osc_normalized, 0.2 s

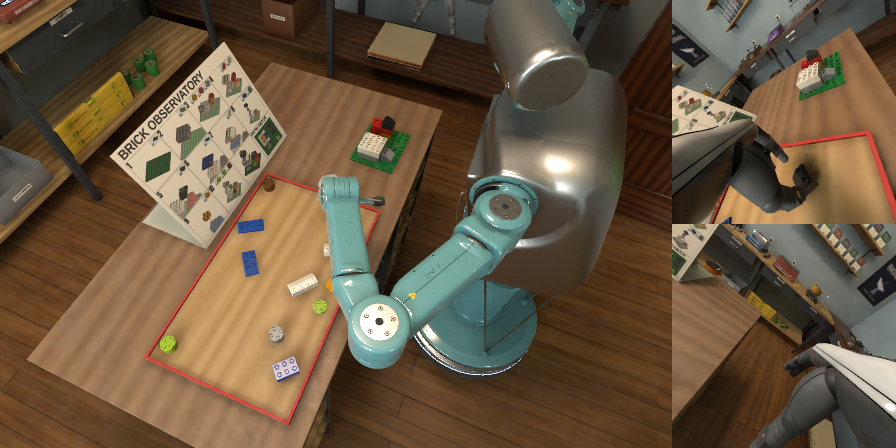R 419 -420 204, 0 0 -100, 98 -20 0, 96, tips 15 -12 123, 21 106 124, 4 106 125. L 466 196 54, 0 0 -100, -62 78 0, 25, tips 15 -19 124, 15 -75 126, 7 -43 74. Base. Camera 229 743 888, 21 -51 -83, -92 -40 1

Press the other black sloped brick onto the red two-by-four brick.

[0.000, 0.000, 0.000, 0.000, 0.000, 0.000, -1.00, 0.000, 0.000, 0.000, 0.000, 0.000, 0.000, 0.000, 0.000, 0.000, -0.018, 0.006, -0.028, 0.000, 0.000, 0.000, 0.48, 0.000, 0.000, 0.000, 0.000, 0.000, 0.000, 0.000, 0.000, 0.000, 0.000, 0.000, 0.000]
